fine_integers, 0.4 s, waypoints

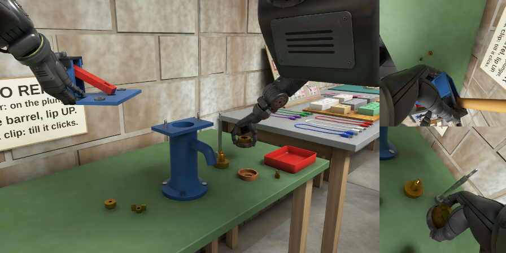R 547 -252 67, 0 1 -100, 88 48 0, 56, tips 12 6 104, 20 74 105, 5 74 105, -8 36 47, -18 35 42. L 516 333 349, 75 -66 -7, 12 3 99, 81, tips 13 10 103, 19 -95 102, 4 -94 105, -10 -96 100, -24 -82 89. Base. Camera -193 462 414, 81 -52 -27, -55 -84 -2
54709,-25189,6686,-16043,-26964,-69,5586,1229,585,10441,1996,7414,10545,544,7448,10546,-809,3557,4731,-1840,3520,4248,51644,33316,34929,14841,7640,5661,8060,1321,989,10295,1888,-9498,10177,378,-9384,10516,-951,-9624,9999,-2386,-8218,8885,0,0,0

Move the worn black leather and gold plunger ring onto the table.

54689,-25970,1452,-16066,-26982,-35,4130,1385,2579,10232,1908,6482,10534,545,6407,10425,-821,3484,4708,-1814,3525,4235,51579,33270,35222,14686,7769,5487,7711,1646,-3308,10295,1615,-4764,10597,427,-6187,10493,-969,-7371,10484,-2385,-8215,8887,6,-14,0
